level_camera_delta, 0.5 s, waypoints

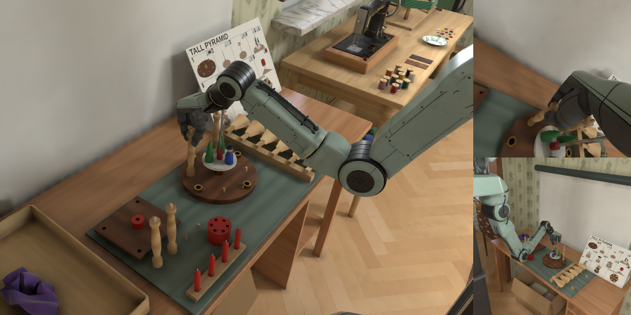R -71 661 900, -3 100 3, -69 -4 72, 2, tips 20 42 149, 21 70 150, 8 54 76, -13 52 67. Base. Camera 821, 5 62 78, 100 -8 0

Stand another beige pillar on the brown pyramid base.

R500501500500500500508t500493500i499507500m500499501r500499502 B500500500
